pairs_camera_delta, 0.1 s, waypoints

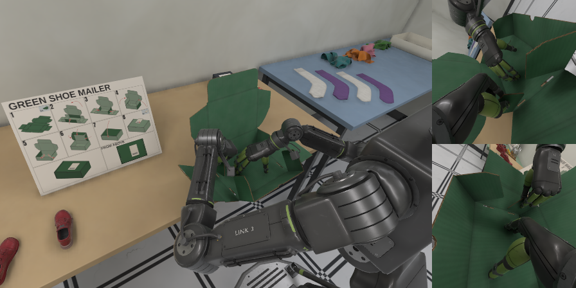R 138 104 999, -14 74 66, -98 -1 -20, 96, tips 15 -13 123, 21 104 125, 6 105 125, -13 107 122, -28 103 103. L 14 68 939, -31 51 80, -80 32 -51, 0, tips 15 -40 123, 17 -51 125, 6 -45 63, -10 -42 56, -22 -42 51. Base. Camera 1516, 12 -74 -66

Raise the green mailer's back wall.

R: position x=+2 y=+7 z=+8 rotation rx=-0.4 ry=+2.0 rz=-1.6 thumb thumb_x=+0 thumb_y=+1 thumb_z=+0 index index_x=+0 index_y=+2 index_z=+0 middle middle_x=-4 middle_y=-3 middle_z=+2 ring ring_x=+0 ring_y=+0 ring_z=+0 little little_x=+0 little_y=+1 little_z=+0 | L: position x=+4 y=+5 z=+0 rotation rx=-0.3 ry=+0.2 rz=-0.1 thumb thumb_x=+6 thumb_y=-36 thumb_z=-21 index index_x=+10 index_y=+42 index_z=-29 middle middle_x=+0 middle_y=+0 middle_z=+0 ring ring_x=+1 ring_y=+1 ring_z=+0 little little_x=+0 little_y=+0 little_z=+0 | base forward=+0 left=+0 turn_left=+0.0
